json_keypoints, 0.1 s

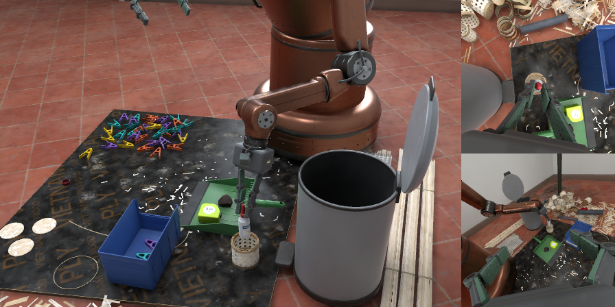R 569 -51 601, -7 84 -54, 100 9 1, 138. L 613 466 207, 29 15 -94, 42 -91 -1, 17. Camera 1107 1324 1055, -39 -73 -56, -87 50 -4
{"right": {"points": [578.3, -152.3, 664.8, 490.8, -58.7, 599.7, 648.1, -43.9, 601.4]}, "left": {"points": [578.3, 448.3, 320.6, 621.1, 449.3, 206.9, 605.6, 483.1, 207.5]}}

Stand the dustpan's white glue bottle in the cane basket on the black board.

{"right": {"points": [578.3, -152.1, 664.7, 490.8, -58.6, 599.5, 648.1, -43.7, 601.2]}, "left": {"points": [578.5, 448.6, 309.7, 620.5, 451.5, 196.1, 606.7, 481.5, 196.6]}}
